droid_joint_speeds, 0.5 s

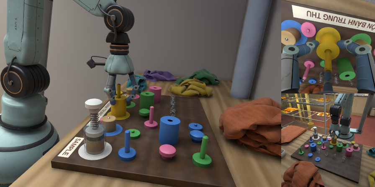R joints 16 -9 121 4 58 -78, 314 -85 81, 0 0 -100, 50 87 0, 46, tips 0 -32 146, 27 16 147, -27 14 146. Torso joints 146. Base. Camera 368 -687 297, 3 95 -31, 100 -2 4

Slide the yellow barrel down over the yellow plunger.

[0.00, 0.01, 0.01, 0.00, -0.02, 0.00, 0.64, 0.000, -0.028, 0.007, 0.031, 0.019, 0.008, -0.032, 0.020, 0.010, 0.000, 0.000, 0.000, 0.000]
